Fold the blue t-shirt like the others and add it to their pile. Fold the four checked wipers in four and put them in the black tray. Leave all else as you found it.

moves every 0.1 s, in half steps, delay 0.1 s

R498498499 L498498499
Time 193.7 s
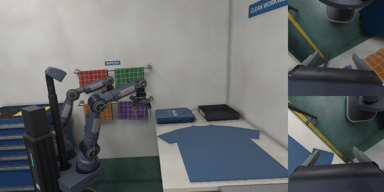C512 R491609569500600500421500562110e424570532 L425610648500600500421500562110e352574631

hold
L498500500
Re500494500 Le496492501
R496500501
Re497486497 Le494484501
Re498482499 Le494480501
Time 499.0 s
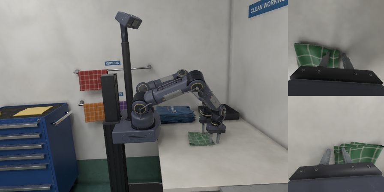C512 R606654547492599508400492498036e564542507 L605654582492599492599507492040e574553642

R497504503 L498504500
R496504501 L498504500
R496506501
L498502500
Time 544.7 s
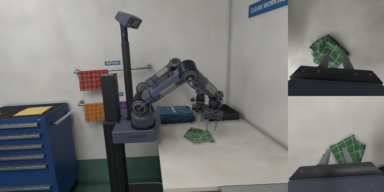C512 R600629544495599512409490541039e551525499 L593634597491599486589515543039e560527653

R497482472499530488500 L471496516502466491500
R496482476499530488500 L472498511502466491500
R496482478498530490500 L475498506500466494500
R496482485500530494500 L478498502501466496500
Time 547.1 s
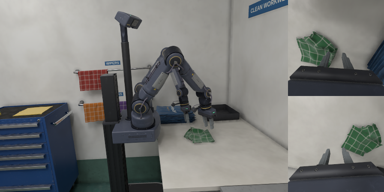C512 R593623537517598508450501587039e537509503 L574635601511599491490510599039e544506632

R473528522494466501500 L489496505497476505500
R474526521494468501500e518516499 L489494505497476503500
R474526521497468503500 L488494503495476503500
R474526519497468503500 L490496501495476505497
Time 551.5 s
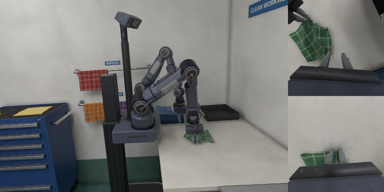C512 R577655552507600506401507509010e559527515 L565636600507599486425515565036e542505629

R504502499500500500497
R504502499
R502502500500500500495
R504504499
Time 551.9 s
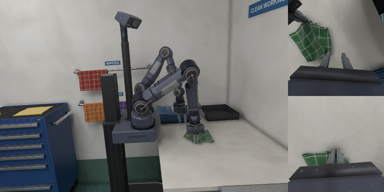C512 R578655552507599507401507509002e559528514 L565636600507599486425515565036e542505629

hold
hold
hold
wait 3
R501480496500500502500 L498502492500492502500
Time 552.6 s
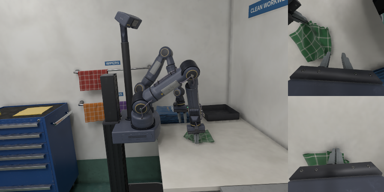C512 R579655552507599507401507509002e559528514 L565636600507599486425515565036e542505629

R505458495501500504500 L497504482500482502500
R507448494503500503500 L498506476499480502500
R509450494503500503500 L497508474499480502500
R512450497503500505500 L497508472499480502500
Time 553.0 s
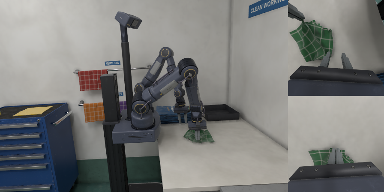C512 R581645550505599509401504509002e553524506 L565637595507599486417513553036e542506623

R514452497505500505500 L498510468500480502500
R516454498507498502500 L497512464501480504500
R520456499509498502500 L496514460501482504500
R525458500509498502500 L497514455501482504500
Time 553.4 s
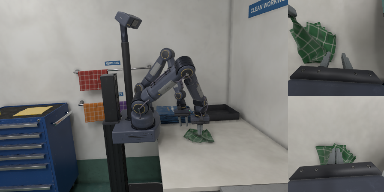C512 R584636550503599513400502508002e549522500 L565639589506599487410511542036e542507616

R527458499509496502500 L496516453501482504500
R531458498509496502500 L495518450501482504500
R531462498507498502500 L495518450503484503500
R516478500504498501500 L496510468
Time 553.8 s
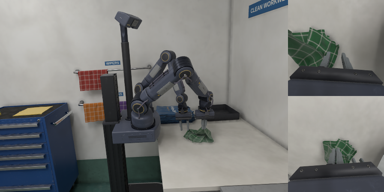C512 R591627549500598519400499506002e546522494 L565644577504599490404507529036e541512602

R505492503 L497504488500496500500
R499498502500500500500
hold
hold
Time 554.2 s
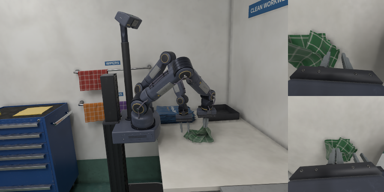C512 R592626549500598520400499506002e546523494 L564644575504599491404507527036e541513600

hold
hold
hold
L499516502500504500500
L499532504502508500500
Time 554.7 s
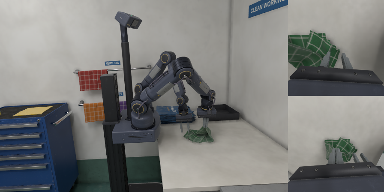C512 R592626549500598520400499506002e546523494 L564646575504599490404507528036e542514599

L500540506504510499500
L499534504503510497500
L497522503
hold
